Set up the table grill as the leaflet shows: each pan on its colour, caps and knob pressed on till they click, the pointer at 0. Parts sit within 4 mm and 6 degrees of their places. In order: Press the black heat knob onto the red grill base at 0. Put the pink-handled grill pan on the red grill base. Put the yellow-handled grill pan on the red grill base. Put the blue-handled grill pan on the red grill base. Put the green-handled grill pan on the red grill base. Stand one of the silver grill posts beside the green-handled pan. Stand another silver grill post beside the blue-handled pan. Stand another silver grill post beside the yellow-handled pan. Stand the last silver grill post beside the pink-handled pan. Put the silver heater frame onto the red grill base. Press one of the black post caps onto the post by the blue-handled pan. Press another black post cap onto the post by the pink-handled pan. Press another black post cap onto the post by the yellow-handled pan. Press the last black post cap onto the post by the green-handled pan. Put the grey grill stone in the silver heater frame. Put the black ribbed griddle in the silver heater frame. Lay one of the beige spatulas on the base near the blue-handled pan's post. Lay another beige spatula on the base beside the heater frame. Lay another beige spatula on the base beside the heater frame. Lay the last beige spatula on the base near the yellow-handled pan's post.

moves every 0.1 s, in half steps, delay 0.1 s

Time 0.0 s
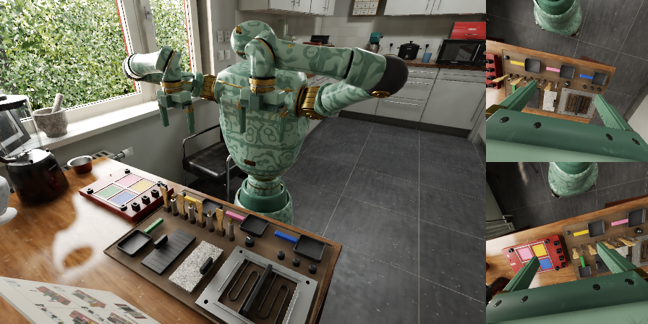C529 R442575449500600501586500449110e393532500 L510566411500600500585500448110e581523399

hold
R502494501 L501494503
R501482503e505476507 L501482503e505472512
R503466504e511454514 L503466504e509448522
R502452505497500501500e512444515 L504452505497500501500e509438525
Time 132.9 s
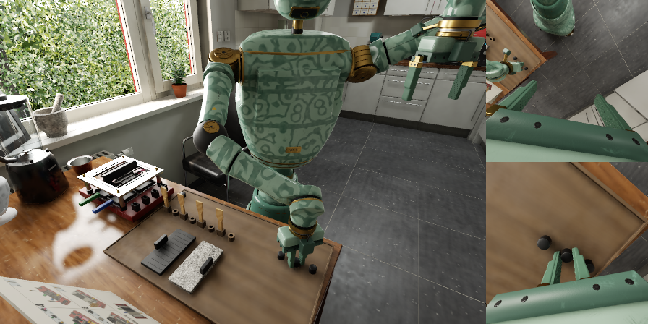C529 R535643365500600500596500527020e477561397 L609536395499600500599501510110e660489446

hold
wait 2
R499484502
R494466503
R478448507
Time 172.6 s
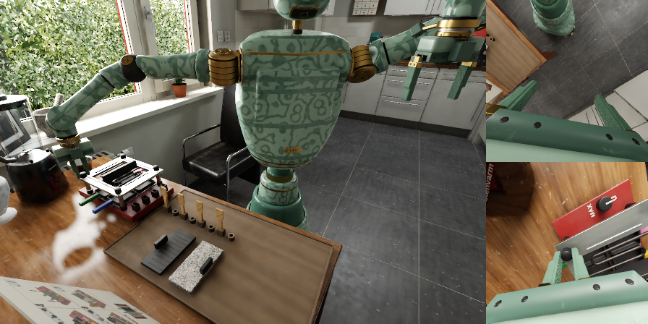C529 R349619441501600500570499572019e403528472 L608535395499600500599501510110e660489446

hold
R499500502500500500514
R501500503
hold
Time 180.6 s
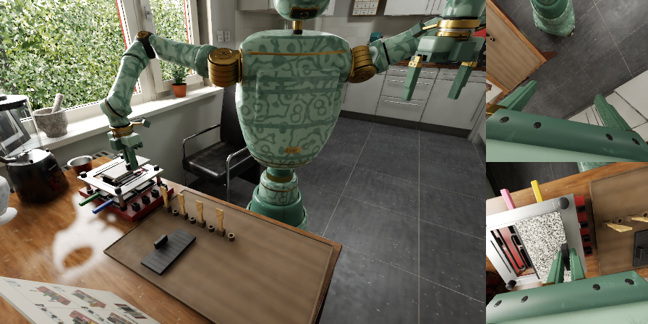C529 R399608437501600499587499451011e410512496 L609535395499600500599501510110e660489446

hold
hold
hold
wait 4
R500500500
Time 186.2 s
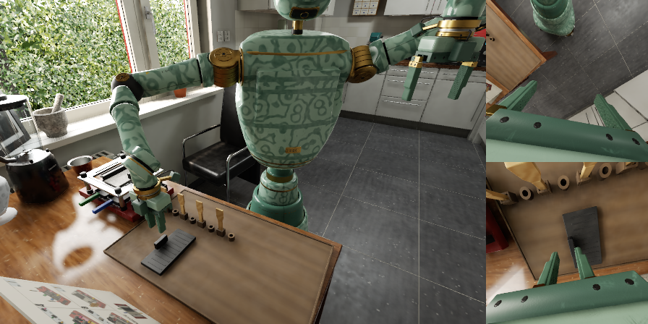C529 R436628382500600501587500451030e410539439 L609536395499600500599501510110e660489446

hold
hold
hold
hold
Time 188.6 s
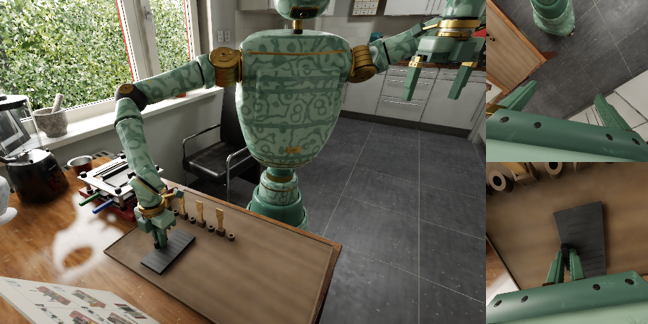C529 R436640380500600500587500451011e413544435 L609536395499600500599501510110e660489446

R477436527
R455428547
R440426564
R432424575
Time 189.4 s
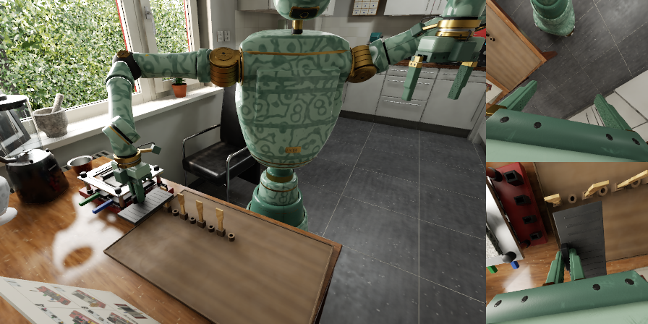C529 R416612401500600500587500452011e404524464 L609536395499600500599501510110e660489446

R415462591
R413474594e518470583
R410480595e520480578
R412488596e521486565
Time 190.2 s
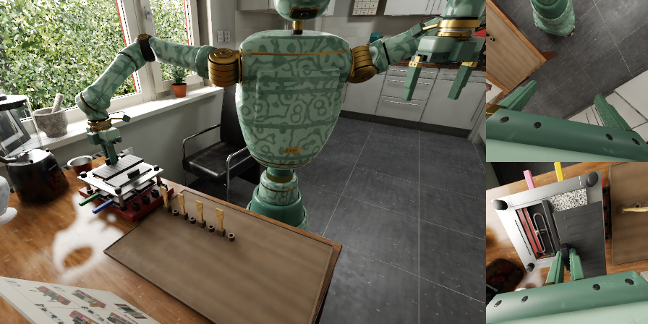C529 R379603440500600500587500451011e410514496 L609535395499600500599501510110e660489446

R435514574
R453518552
R474520529
R490512511
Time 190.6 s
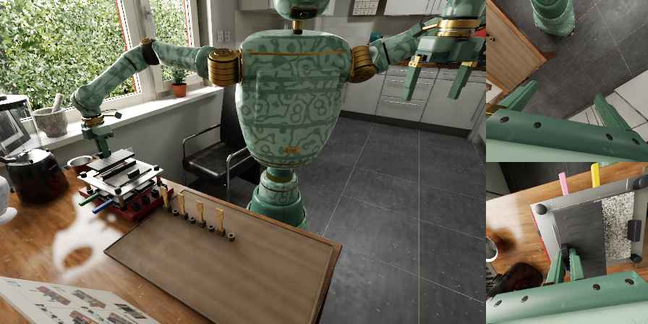C529 R365606456500600500587500451011e411518501 L608535395499600500599501510110e660489446

hold
R500496500
hold
hold
hold
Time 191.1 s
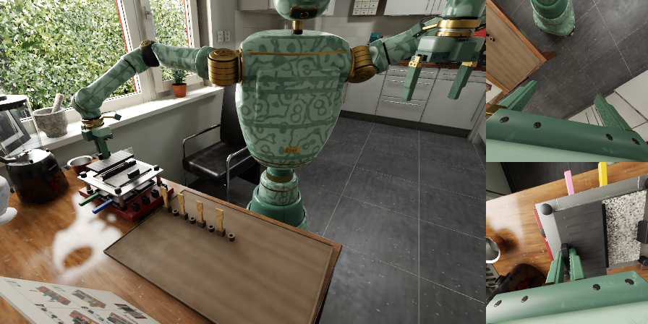C529 R363608457500600500587500451011e411519500 L608535395499600500599501510110e660489446

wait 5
R502500501
R502504501498500499500
R503508499
R501508498
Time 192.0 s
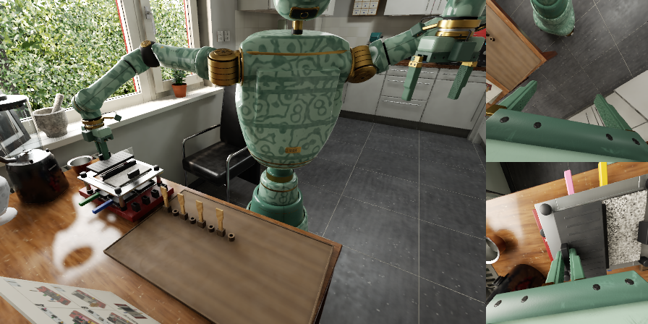C529 R364609457500600500587500451011e411520500 L609535395499600500599501510110e660489446

R500508500
R500508500
R502510501
R502510501
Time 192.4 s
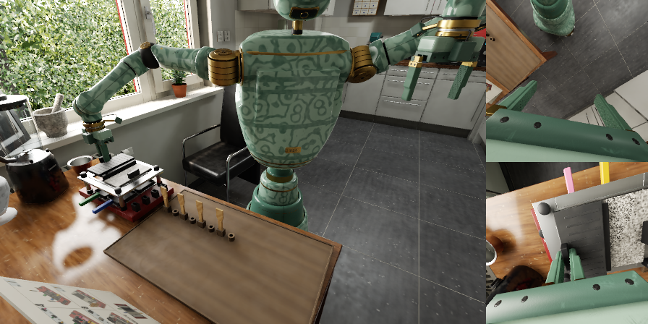C529 R364611457500600499587500451011e410521500 L608535395499600500599501510110e660489446

R502508501
R500508500
R500508500
R500508500
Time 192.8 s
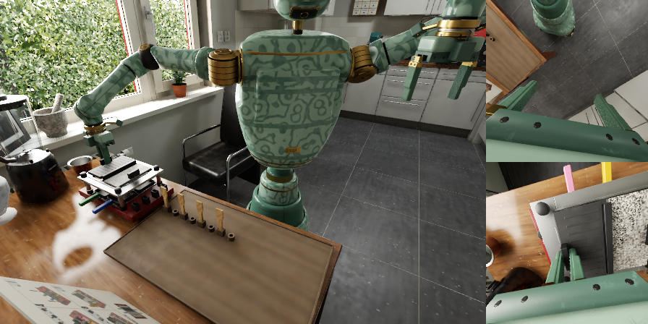C529 R364614457500600499587500451011e410522499 L609535395499600500599501510110e660489446

R502508501
R502508501
R502510501
R500510500
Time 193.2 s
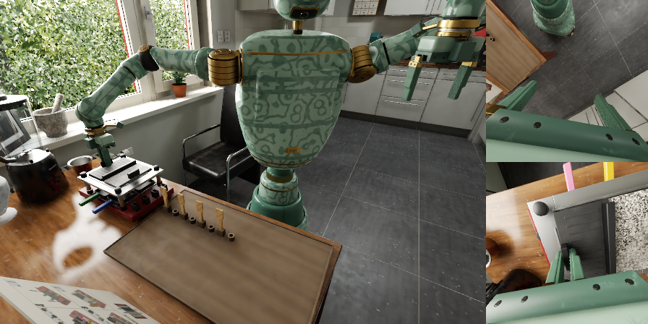C529 R364616457500600499587500451011e410523498 L609535395499600500599501510110e660489446

R500498500
hold
hold
hold
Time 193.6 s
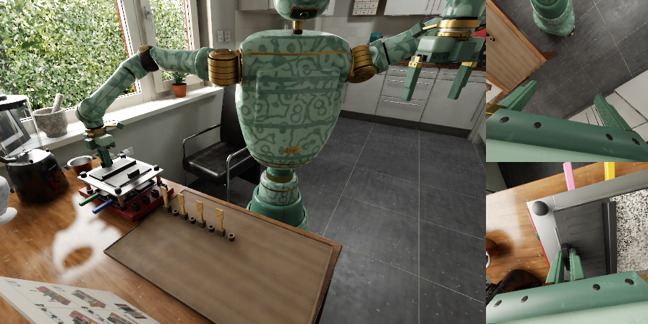C529 R364617457500600499587500451011e410523498 L609535395499600500599501510110e660489446

hold
hold
R502498501500500500513
hold
hold
R500500500
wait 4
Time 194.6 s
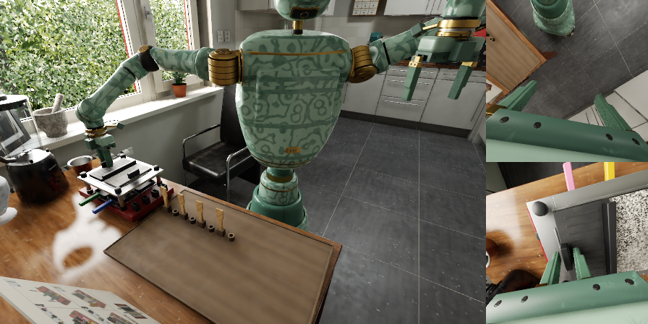C529 R364617457500600499587500451024e410523498 L609535395499600500599501510110e660489446

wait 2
R500484500500498500500
R502468501
R508454497500496500500
R517450493500490500500
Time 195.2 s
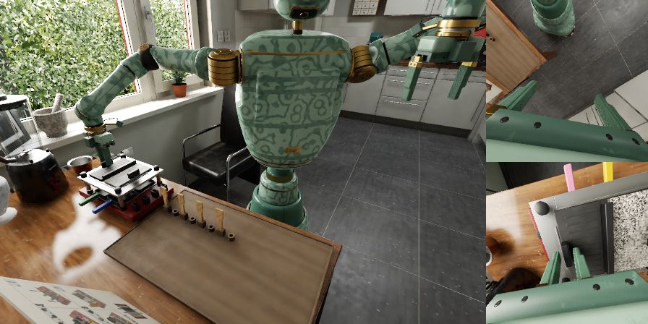C529 R364613457500600500587500452024e410522499 L608535395499600500599501510110e660489446

R534462482500476500500
R553480471499464497500
R576496458499448497500e507496513
R595504448500434500500e504502509
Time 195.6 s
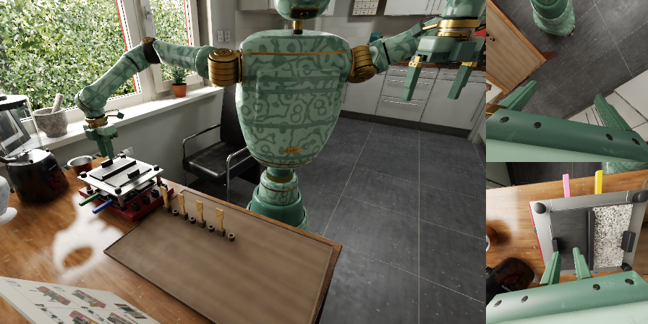C529 R371606453500600499594500466024e412516502 L609535395500600500599501510110e660489446

R607506441500428500500e498506499
R610506440501426498500e493504487
R610506440501424498500e488506476
R610508440500424500500e483510467
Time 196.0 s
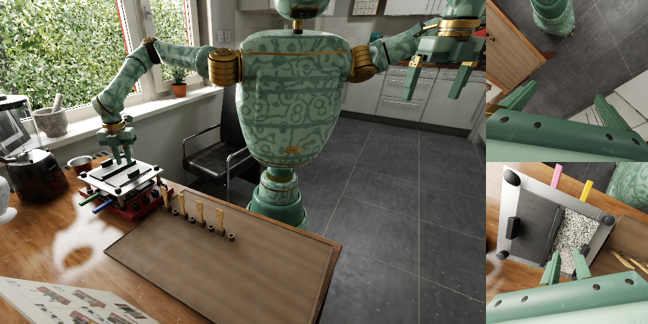C529 R392607441500600500599500517024e412517502 L609535395499600500599501510110e660489446

R610510440498426499500e479514453
R609514442501426498500e475518440
R596522449501434498500e476522429
R579528456499446497500e480520429
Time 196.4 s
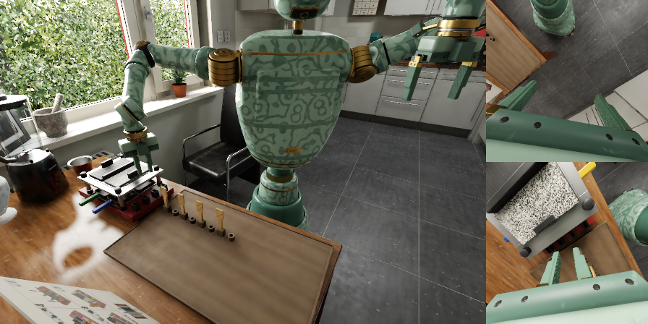C529 R416609429500600500575500567024e408520492 L609535395499600500599501510110e660489446

R560524468498460499500e487516443
R540516480500474500500e492516464
R518506491500488500500e497510485
R505502498e499504497
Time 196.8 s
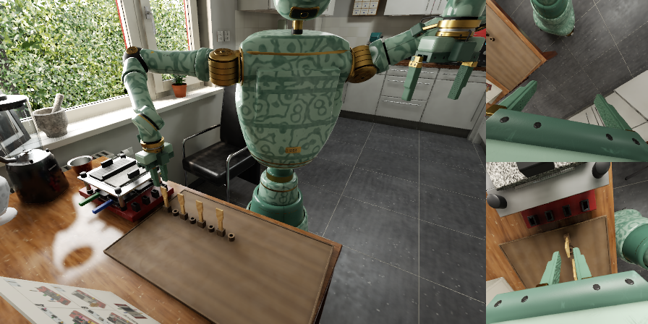C529 R429614421501600501550499586024e404524480 L609536395499600500599501510110e660489446

Re500498500
hold
hold
hold
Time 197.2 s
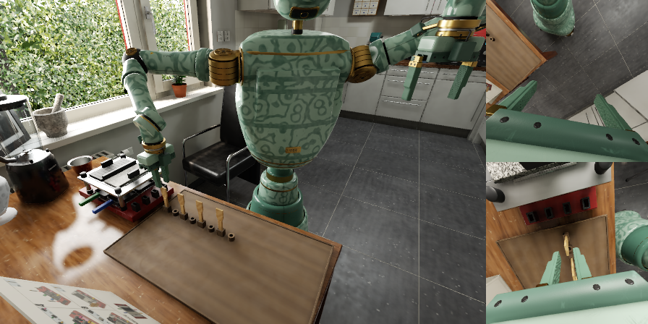C529 R430614421501600500549499587024e404524479 L609535395499600500599501510110e660489446

hold
R500510500
R500522500
R499536502
R499544502
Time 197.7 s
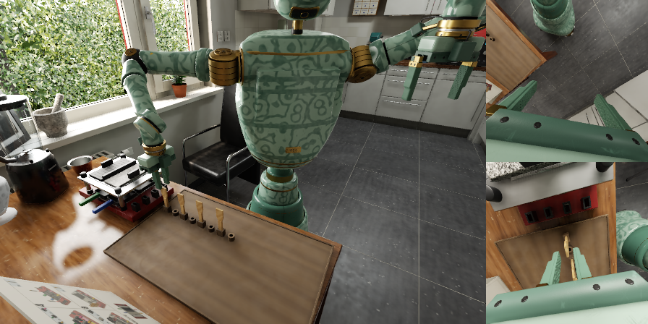C529 R430617421501600500549499587024e404524477 L609535395499600500599501510110e660489446

R500538500
R500526500
R500514500
hold
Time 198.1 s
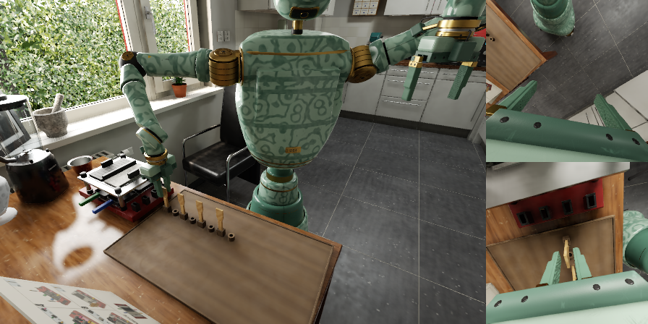C529 R430625421501600501549499587024e404526473 L609535395499600500599501510110e660489446

hold
R499498502500500500475
hold
hold
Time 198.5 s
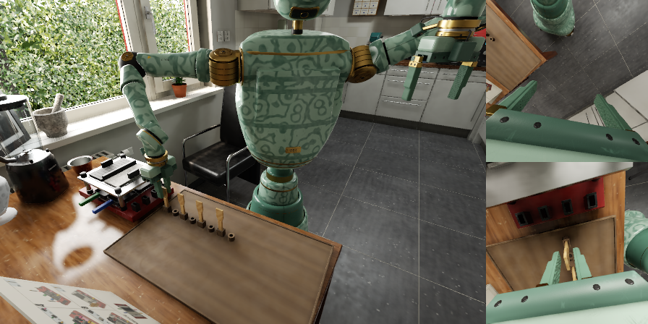C529 R430625421501600501549499587014e404526472 L609535395499600500599501510110e660489446

hold
hold
hold
R502486501
R500468500
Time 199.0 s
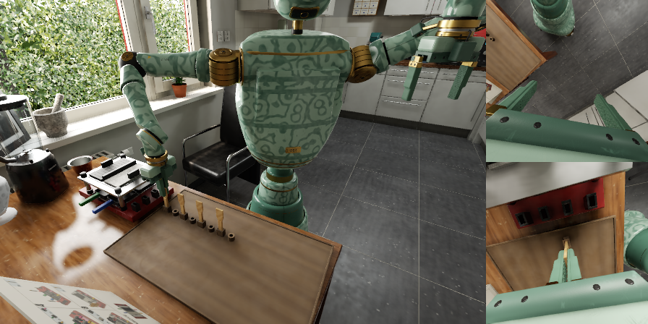C529 R430625421501600501549499587004e404526472 L609536395499600500599501510110e660489446

R497446501
R495432502e506488541
R485436499e506492541
R471450494
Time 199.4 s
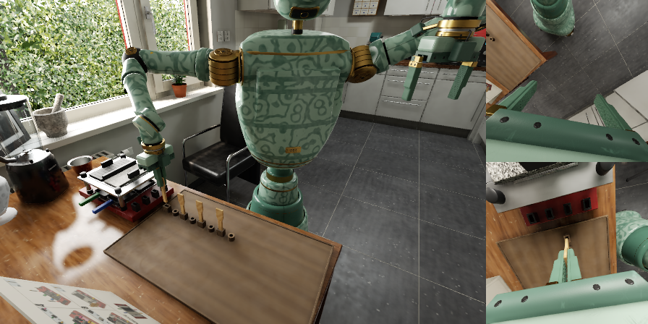C529 R429613421501600500549499587004e404524479 L609535395499600500599501510110e660489446

R446466488
R422482485
R413494482e500504504
R416502484e499510497
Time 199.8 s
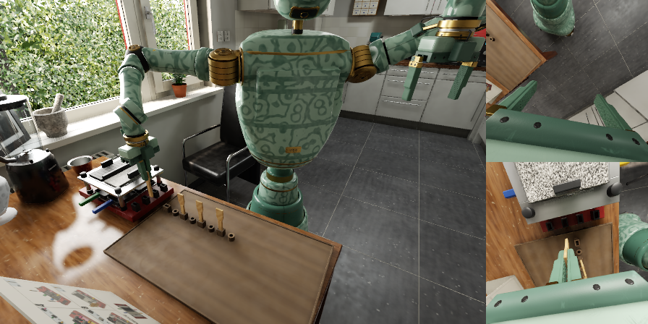C529 R416607418501600501549499587004e405522483 L609536395499600500599501510110e660489446

R438510488499498502500
R461514493
R481510497
hold
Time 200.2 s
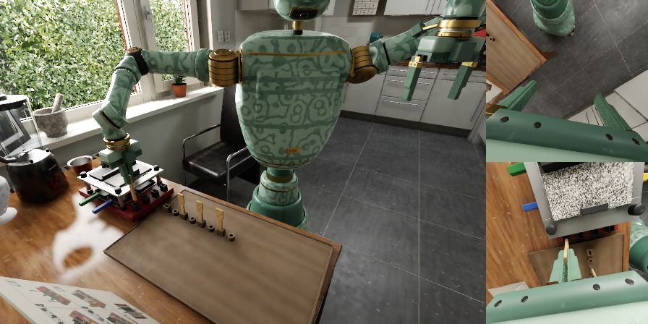C529 R404609416501600501548499588004e405524482 L609535395499600500599501510110e660489446

hold
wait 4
R500502500
R500506500
R500510500
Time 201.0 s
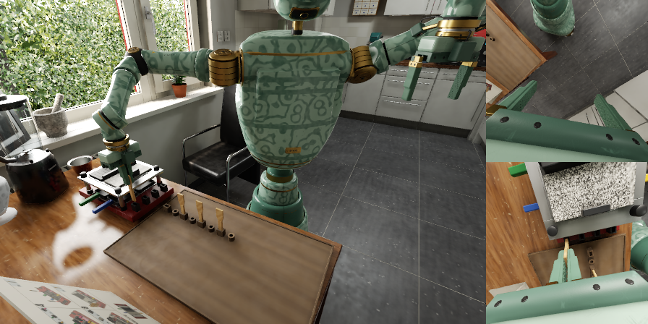C529 R404610416501600500548499587004e405524481 L609535395499600500599501510110e660489446

R500510500498500499500
R500510500
R500510500
R500512500
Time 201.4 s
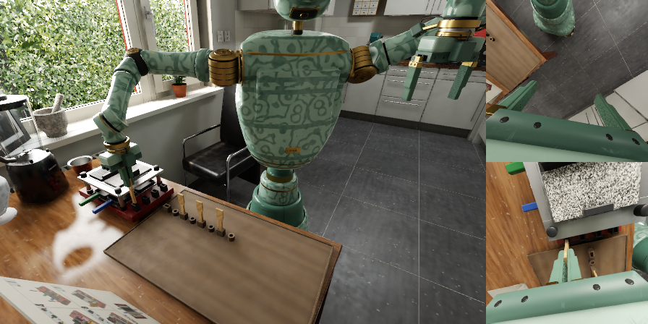C529 R404612416501600500548500587004e405524481 L609535395499600500599501510110e660489446

R499512502
R499510502
R500510500
R500510500
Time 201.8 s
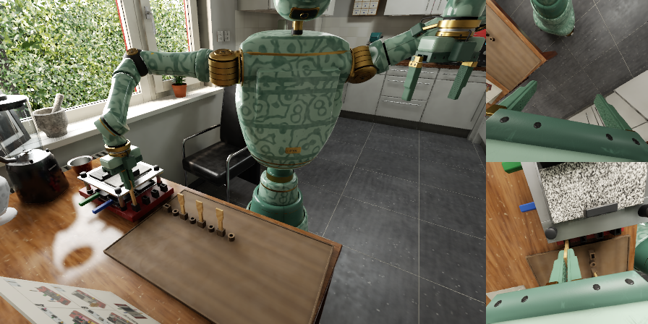C529 R404615416501600500549500587004e404525480 L609535395499600500599501510110e660489446

R500510500
R502510501
R502512501
R500512500
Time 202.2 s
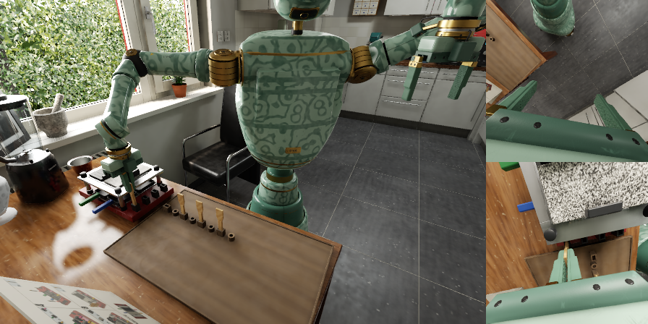C529 R404617416501600500548500587004e404525478 L609535395499600500599501510110e660489446

R500510500
R499510502
R499510502
R500510500
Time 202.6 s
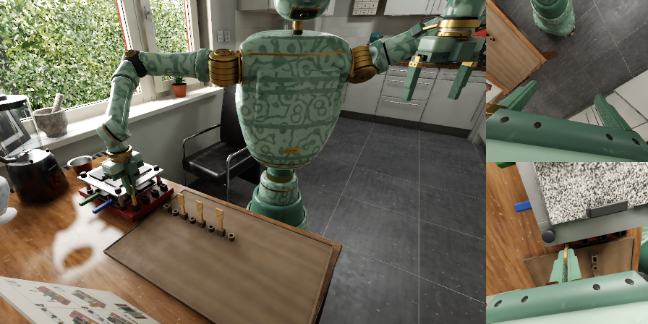C529 R404620416501600500549500587004e404525477 L609535395499600500599501510110e660489446

R500500500
hold
hold
hold
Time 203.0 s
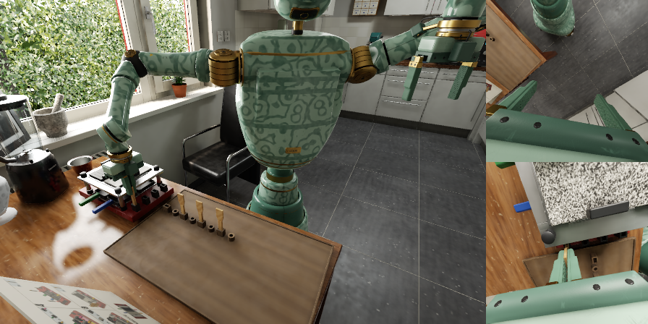C529 R404620416501600500549500587004e404525477 L609536395499600500599501510110e660489446

hold
hold
R500500500500500500514
hold
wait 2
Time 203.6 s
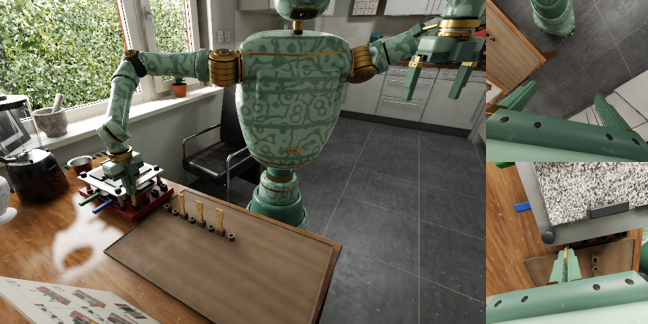C529 R404620416501600500549500587004e404525477 L609535395499600500599501510110e660489446

hold
hold
hold
hold
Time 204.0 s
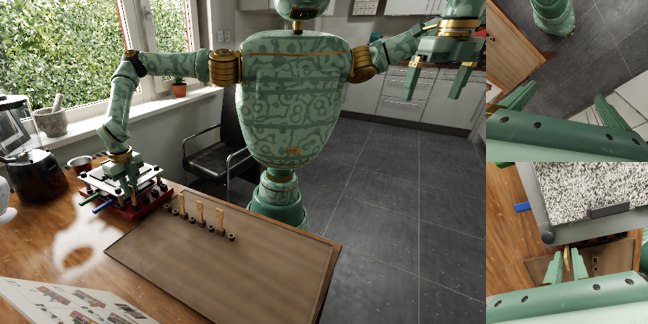C529 R404620416501600500548500587018e404525477 L609535395499600500599501510110e660489446

hold
R502486501
R503470499
R509454500
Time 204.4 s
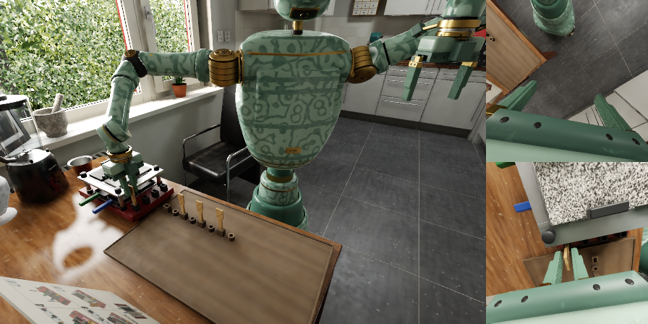C529 R404619416501600499549500587018e404525477 L609535395499600500599501510110e660489446

R521444499501500498506
R535452498
R550468494
R572490492e498506486
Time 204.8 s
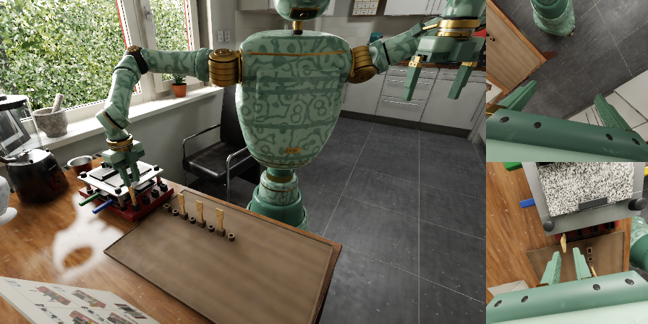C529 R408609415501600500549500587024e405523481 L609535395499600500599501510110e660489446

R592504491e496510473
R608514488500500500500e494512454
R609518489e495512441
R602522490e496518437
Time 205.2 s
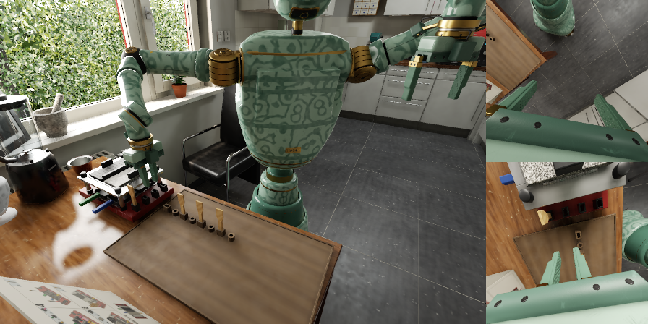C529 R426609413501600500549500587024e404524476 L609535395499600500599501510110e660489446

R585524492500502500500
R559520495
R538514497
R518508500
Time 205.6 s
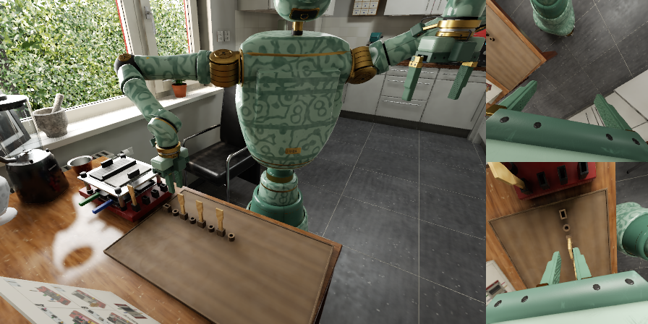C529 R444613412500600500550500587024e404528463 L609536395500600500599501510110e660489446

hold
hold
hold
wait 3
R500508500
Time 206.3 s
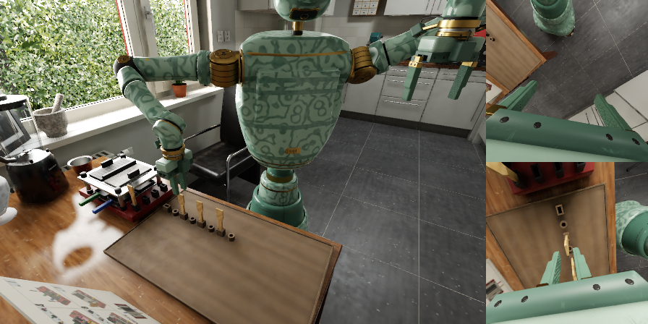C529 R447615412501600500549500587024e404528461 L609536395499600500599501510110e660489446

R500520500
R500536500
R500544500
R499538502
